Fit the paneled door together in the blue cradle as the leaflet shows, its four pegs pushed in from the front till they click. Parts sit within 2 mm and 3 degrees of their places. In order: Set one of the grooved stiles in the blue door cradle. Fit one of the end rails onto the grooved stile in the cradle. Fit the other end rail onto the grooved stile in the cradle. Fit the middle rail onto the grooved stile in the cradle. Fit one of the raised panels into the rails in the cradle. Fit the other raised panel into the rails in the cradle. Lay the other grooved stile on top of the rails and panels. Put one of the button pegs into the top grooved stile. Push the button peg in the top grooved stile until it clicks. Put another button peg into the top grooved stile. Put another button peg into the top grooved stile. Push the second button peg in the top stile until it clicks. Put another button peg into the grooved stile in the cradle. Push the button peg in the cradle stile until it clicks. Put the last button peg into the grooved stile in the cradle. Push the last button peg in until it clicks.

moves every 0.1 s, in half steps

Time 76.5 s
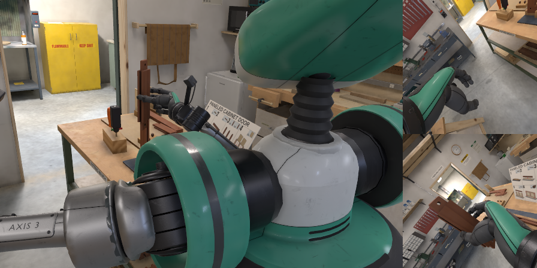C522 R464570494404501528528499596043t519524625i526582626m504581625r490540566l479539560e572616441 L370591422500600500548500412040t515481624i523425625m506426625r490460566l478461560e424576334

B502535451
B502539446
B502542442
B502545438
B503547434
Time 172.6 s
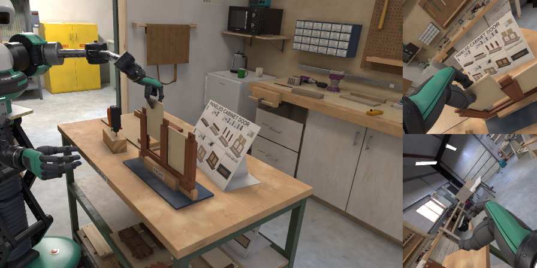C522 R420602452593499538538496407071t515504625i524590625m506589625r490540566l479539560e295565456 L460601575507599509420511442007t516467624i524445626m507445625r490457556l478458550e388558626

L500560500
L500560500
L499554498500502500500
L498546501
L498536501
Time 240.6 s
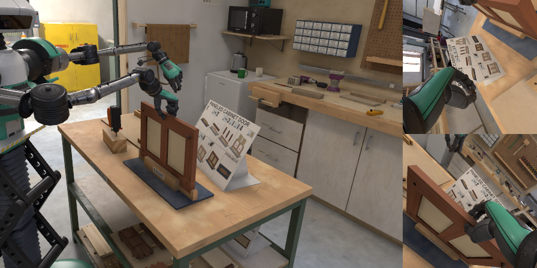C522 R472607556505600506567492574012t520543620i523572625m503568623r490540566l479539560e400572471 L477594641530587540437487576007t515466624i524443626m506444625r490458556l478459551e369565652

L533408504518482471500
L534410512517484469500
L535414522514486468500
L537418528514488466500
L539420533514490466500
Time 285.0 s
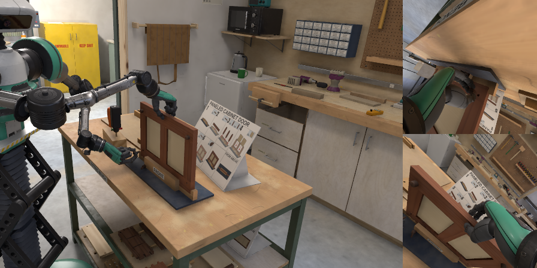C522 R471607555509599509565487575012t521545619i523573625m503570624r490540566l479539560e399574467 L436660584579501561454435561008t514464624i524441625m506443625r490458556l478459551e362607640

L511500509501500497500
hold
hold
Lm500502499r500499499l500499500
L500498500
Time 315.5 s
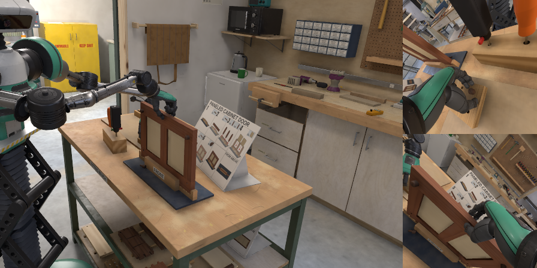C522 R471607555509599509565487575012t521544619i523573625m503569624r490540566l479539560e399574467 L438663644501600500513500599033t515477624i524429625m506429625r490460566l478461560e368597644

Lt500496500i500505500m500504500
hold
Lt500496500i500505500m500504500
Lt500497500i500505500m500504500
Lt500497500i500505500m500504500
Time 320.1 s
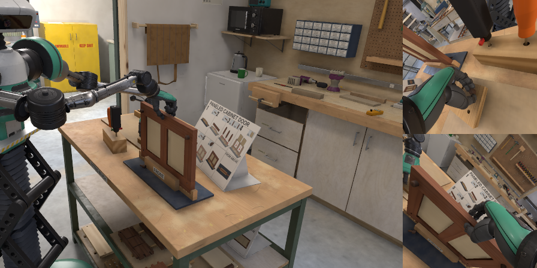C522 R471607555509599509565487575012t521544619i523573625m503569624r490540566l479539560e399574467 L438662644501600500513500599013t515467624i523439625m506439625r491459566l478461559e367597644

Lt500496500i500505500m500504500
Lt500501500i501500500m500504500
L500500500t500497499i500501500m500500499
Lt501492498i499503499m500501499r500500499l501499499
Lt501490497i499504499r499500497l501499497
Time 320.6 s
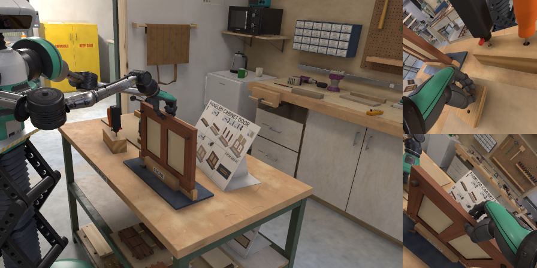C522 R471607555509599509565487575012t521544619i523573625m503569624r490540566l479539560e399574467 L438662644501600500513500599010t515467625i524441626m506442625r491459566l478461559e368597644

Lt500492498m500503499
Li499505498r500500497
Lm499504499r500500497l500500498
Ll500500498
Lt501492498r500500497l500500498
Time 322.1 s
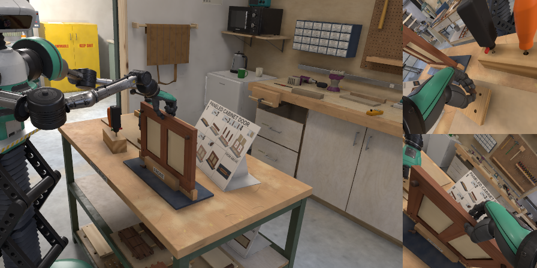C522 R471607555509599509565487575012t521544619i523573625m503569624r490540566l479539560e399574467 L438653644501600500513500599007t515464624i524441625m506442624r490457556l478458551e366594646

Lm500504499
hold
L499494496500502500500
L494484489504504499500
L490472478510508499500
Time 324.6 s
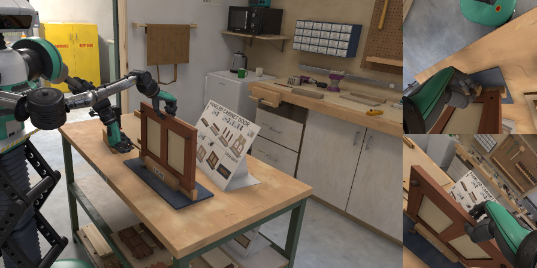C522 R471607555509599509565487575012t521544619i523573625m503569624r490540566l479539560e399574467 L433647575568556546517426565007t515464624i524441625m506443625r490457556l478458551e366607638

L504538494504496463500
L503534503504496463500
L499532511505494465500
L497530516503492465500
L496524520502492463500
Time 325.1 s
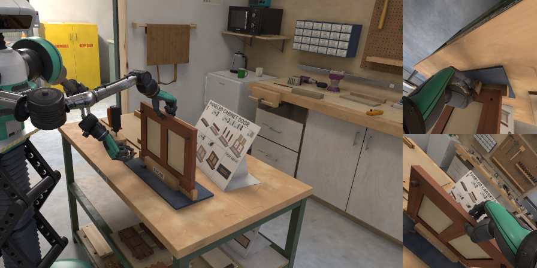C522 R471607555509599509565487575012t521544619i523573625m503569624r490540566l479539560e399574467 L434656575581526553485423562007t515464624i524441625m506443625r490457556l478458551e358611637

L498520524503492465500
L498518526502490468500
L503514527501490472500
L509510527501494478500
L515506525502496487500
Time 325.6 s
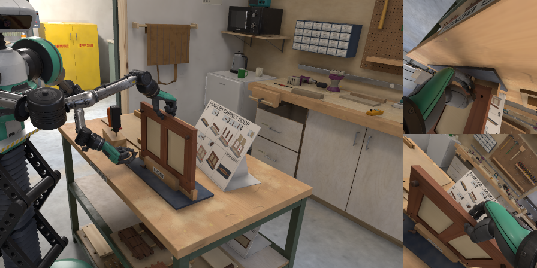C522 R471607554509599509565487575012t521544619i523573625m503569624r490540566l479539560e399574467 L435659582580504560460430559007t515464624i524441625m506443625r490457556l478458551e352613637

L520502521502498493500
L516500516
hold
L503498501
hold
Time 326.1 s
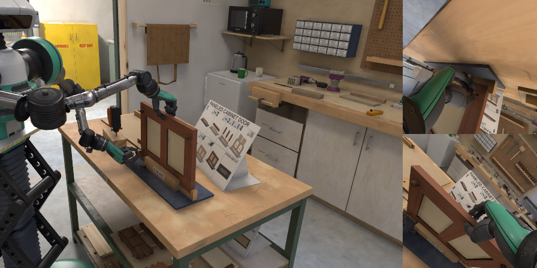C522 R471607555509599509565487575012t521544619i523573625m503569624r490540566l479539560e399574467 L438660585580501560457431558007t515464624i524441625m506443625r490457556l478458551e353612638

hold
hold
L499498503501502497500
L501498504501504497500
L504498505503506497500
L504498507503506497500
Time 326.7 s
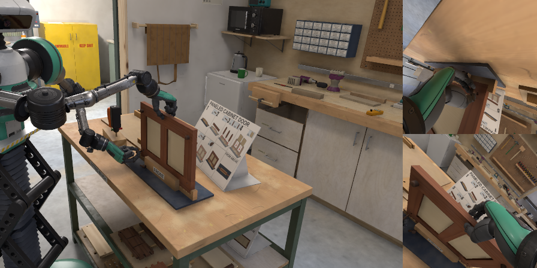C522 R471607555509599509565487575012t521544619i523573625m503569624r490540566l479539560e399574467 L438659586581499558457431558007t515464624i524441625m506443625r490457556l478458551e353611639

L504498505501506497500
L503498503
L503498503
L503500503
L503500503
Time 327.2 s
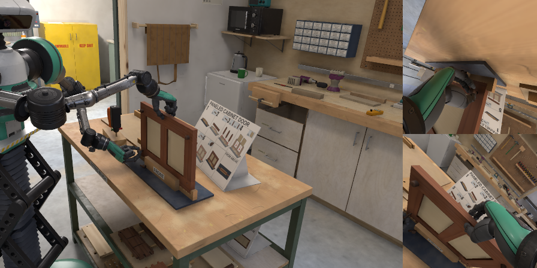C522 R471607555509599509565487575012t521544619i523573625m503569624r490540566l479539560e399574467 L440659587583497556458431559007t515464624i524441625m506443625r490457556l478458551e353610640

L505498503
L505498503
L503498503
L504498505
L503500503t501492498i498508498m500504498
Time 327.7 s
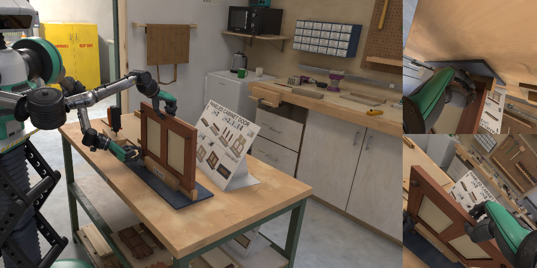C522 R471607555509599509565487575012t521544619i523573625m503569624r490540566l479539560e399574467 L441659587583497556458431559007t514464624i524441625m506444625r490457556l478458551e353609640

L505500503
L505500503
L506498504t502491497m501502499
hold
L503500503
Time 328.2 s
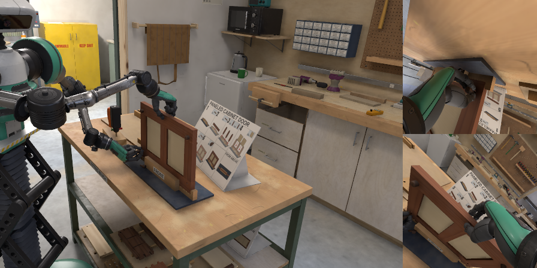C522 R471607555509599509565487575012t521544619i523573625m503569624r490540566l479539560e399574467 L442659588583497556458431559000t515461623i523445625m506446623r490457556l478458551e354609640

Lt501495499i500502499
Lt501497499i500501499m499500500
Lr500500501l501500501
Lt500497499
L497498497
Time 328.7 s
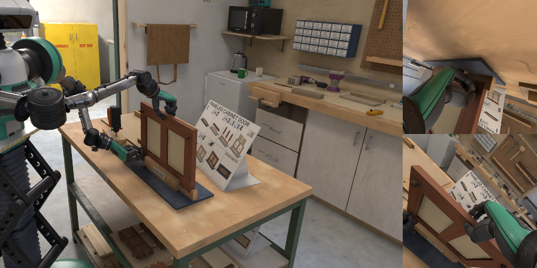C522 R471607555509599509565487575012t521544619i523573625m503569624r490540566l479539560e399574467 L442659589583497556458431559000t515460623i523444624m506445624r490457557l478458552e354609641

L492498494t500498500
L484500489t501497500i500502500
L477498482499500503500
L474496479497500505500t501497499
L474494479496498512500t501497499i499503499
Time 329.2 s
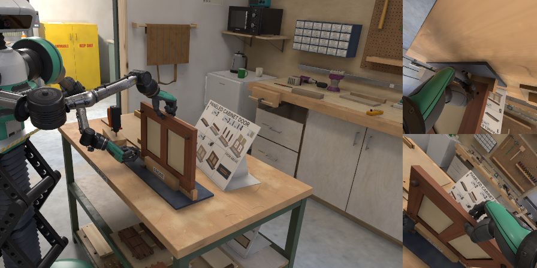C522 R471607555509599509565487575012t521544619i523573625m503569624r490540566l479539560e399574467 L438659585583500556459430559000t515460623i524444625m506445624r490457557l478458552e353610640

L479492482492498520500
L487490487490498527500
L493486492488498532500
L496484493487498536500
L494480496489498535500t501496499i500503499m500501500
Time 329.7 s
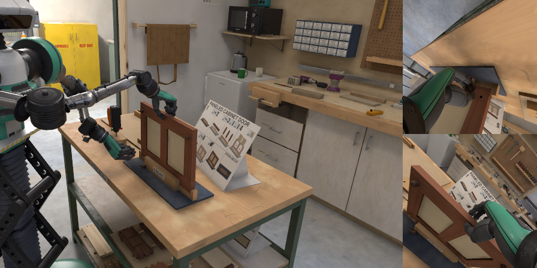C522 R471607555509599509565487575012t521544619i523573625m503569624r490540566l479539560e399574467 L434657582579526556477428566000t515460623i523444625m506445624r490457557l478458552e355607642

L494476496489498535500t501495498i500504499m500502500
L493472498489498537500t501494498r500500499l500500499
L492466501492500539500
L489460504494500538500i499504498m500502499
L487454506495500540500i499505498
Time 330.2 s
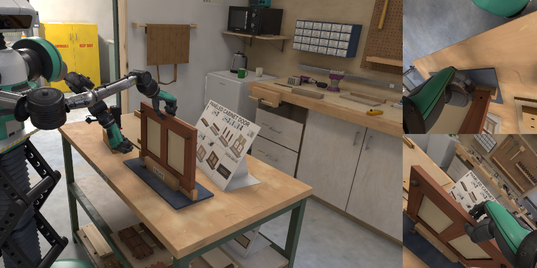C522 R471607555509599509565487575012t521544619i523573625m503569624r490540566l479539560e399574467 L431650581565555553500430571000t515458623i524445625m506446624r490457556l478458551e362601644

L486448509496500539500
L486442513498500539500
L483436518498502539500
L482428523499504540500
L482422529501506540500
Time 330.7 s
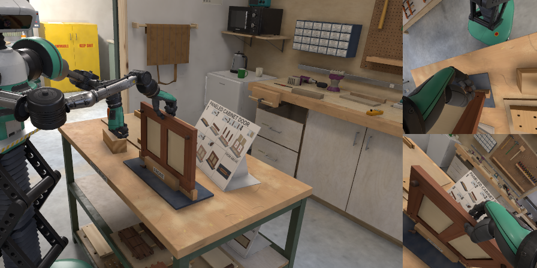C522 R471607555509599509565487575012t521544619i523573625m503569624r490540566l479539560e399574467 L426634585543575550527437573000t515458623i524445625m506447624r490457556l478458551e369595644

L484418535498506539500e527466504
L487420542496506537500e520444514
L491424549493508536500e510434522
L498436556486508534500e499436522
L506452561481506530500e489452518
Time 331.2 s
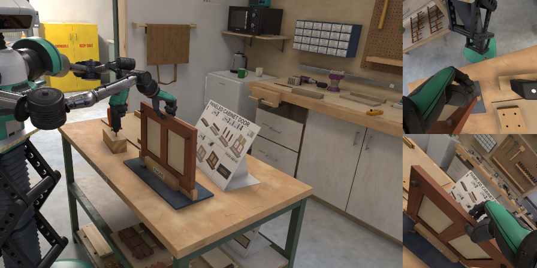C522 R471607555509599509565487575012t521545619i523573625m503569624r490540566l479539560e399574467 L422616595522587543549452572000t515458623i524445625m506447624r490457556l478458551e372581648

L515472564475504525500
L522494564472504522500
L527516567470500518500t501496499i499503499
L532536569470496517500t501498499m501500500
L534552571470490512500r500500501l500500501
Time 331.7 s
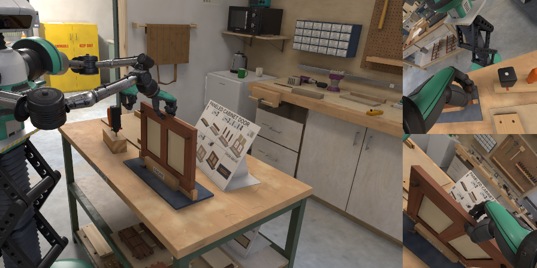C522 R471607555509599509565487575012t521544619i523573625m503569624r490540566l479539560e399574467 L427615613502599516559486580000t515459623i524445625m506447624r490457556l478458551e368578651

L536566568475484508500t501497499
L532574569480480505500t501496499
L528580569486474503500t501495499i499504499m500501500r500500499l501500500
L523580568494470500500t501494499l501500499
L518578566499466498500m499502499
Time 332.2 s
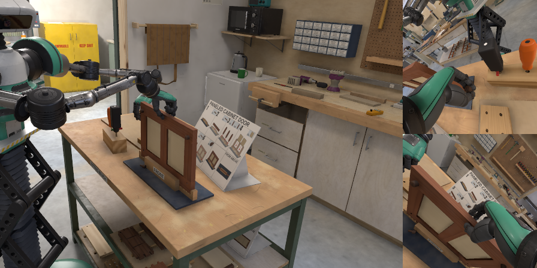C522 R471607555509599509565487575012t521544619i523573625m503569624r490540566l479539560e399574467 L436635631496600497541505591000t515458623i524445625m506447624r490457556l478458551e369584649

L512572561505466496500t501494498i498505498
L507566552507468496500i498506498m500503499
L506560542507472496500
L503554528505480496500t502494498r500499500
L501546516503488497500
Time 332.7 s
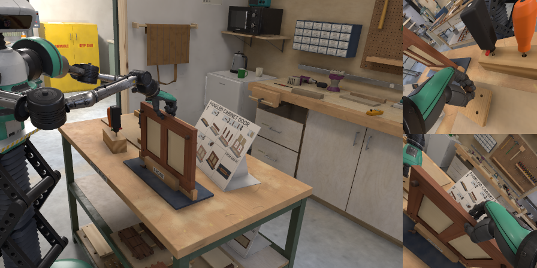C522 R471607555509599509565487575012t521544619i523573625m503569624r490540566l479539560e399574467 L438653644499600499515501599000t515459623i524445625m506448624r490457556l478458551e368588648

L500536506
L498524501
L500510500
hold
hold
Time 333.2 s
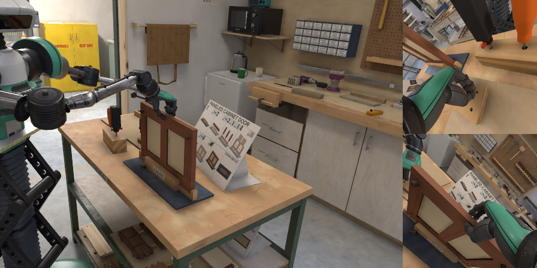C522 R471607555509599509565487575012t521544619i523573625m503569624r490540566l479539560e399574467 L438658645500600500513500599000t515459623i524445625m506448624r490457556l478458551e369590647

hold
L497506499
L497514499
L497518499
L499518498
L500514500
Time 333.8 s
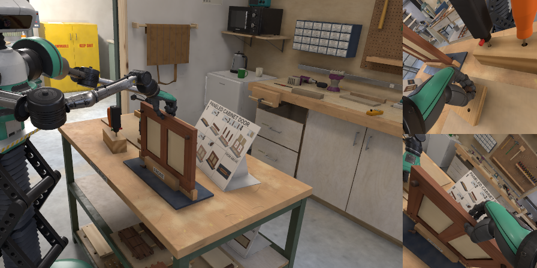C522 R471607555509599509565487575012t521544619i523573625m503569624r490540566l479539560e399574467 L438661645500600500513500599000t515459623i524445625m506448624r490457556l478458551e369592646

L500510500
hold
hold
hold
Lt501497499i499503499m500501499
Lt500501500i500501500m500501500
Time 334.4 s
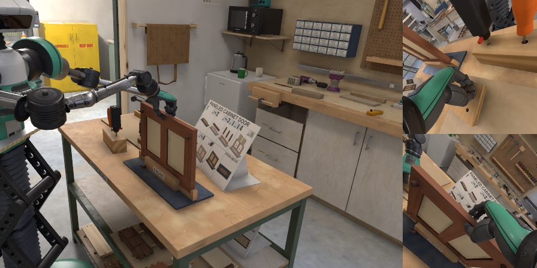C522 R471607555509599509565487575012t521544619i523573625m503569624r490540566l479539560e399574467 L438663645500600500513500599000t515459623i524445625m506448624r490457556l478458551e370592645

Li500499500m500499500
Lt500501500i500498500m500498500
Lt500502500i500497500m500497500
Lt500503500i500497500m500496500
Lt500509500i500491500m500488501r500502503l500501503
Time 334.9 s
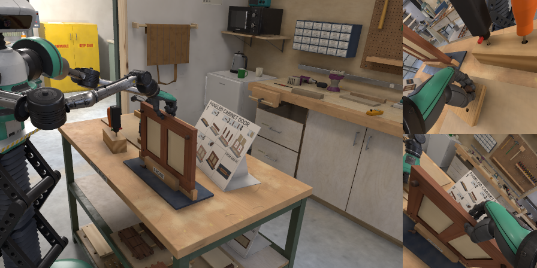C522 R471607555509599509565487575012t521544619i523573625m503569624r490540566l479539560e399574467 L438663645500600500513500599003t515462624i524442625m506445624r490457556l478458551e370592645

Lt500510501i500489500m500486502r500501503
Li499490500m500486502r500502506l501502506
Lt500505501i499493500m500490501
Lt500503500i499497499l500500503
Lt500503500i499500499m501497500r500500502l500500502
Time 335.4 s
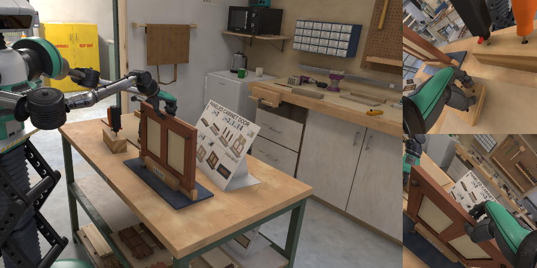C522 R471607555509599509565487575012t521544619i523573625m503569624r490540566l479539560e399574467 L438663645500600500513500599027t515471624i524428625m506429625r490459562l479461557e370592645

Li499500500r500501504l500500502
Lt500501500i501502501m500504500
Lm500505500
Li501504500m500505500
Lt500496499i500502499m500502499
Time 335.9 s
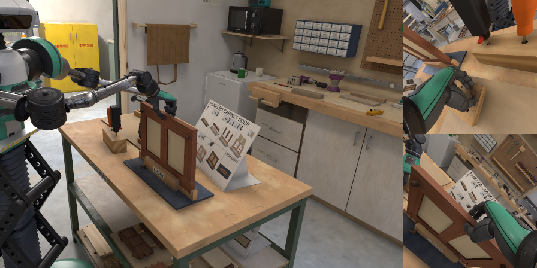C522 R471607555509599509565487575012t521544619i523573625m503569624r490540566l479539560e399574467 L438663645500600500513500599026t515473624i524431626m506432625r490460566l479460559e370592645

Lt501486497i499506499m500505498r500500498l500500498
Lt502478494i499509498m499508497r500500497
L499496498t502481494i499510497m499508497r500500497l501500497
L499494496t501489496i499507498m500505499r500500497
L499496496t500497499i499504499m500502500r500500497l501499498e499490504
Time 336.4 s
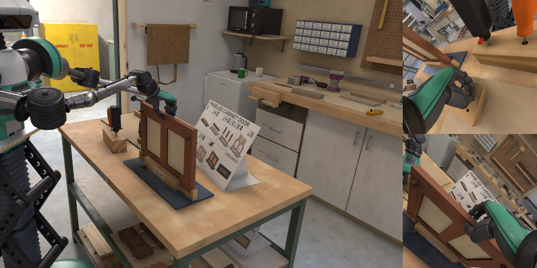C522 R471607555509599509565487575012t521544619i523573625m503569624r490540566l479539560e399574467 L438663645500600500513500599008t516460621i524436624m506437623r490460563l479460557e369592646

L499496498t500501501i499502500m500500501r500500497l500499498
Lt500502501i500501500m500499500r500500497l500500498
L500498500t500503501i500499500m501498500l500500498
Li500500501m501499501r500499499
Lt500502501r499498500l500499500
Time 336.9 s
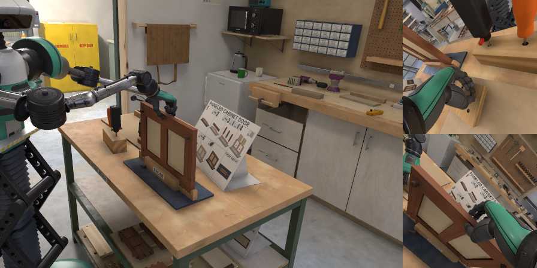C522 R471607555509599509565487575012t521544619i523573625m503569624r490540566l479539560e399574467 L438662644500600500513500599013t515464623i524435625m506436624r490460559l479460553e369591646

Lt500509501i500498500m500498501r499499505l500501506
Li500498500r500500506
hold
hold
Lr500500501
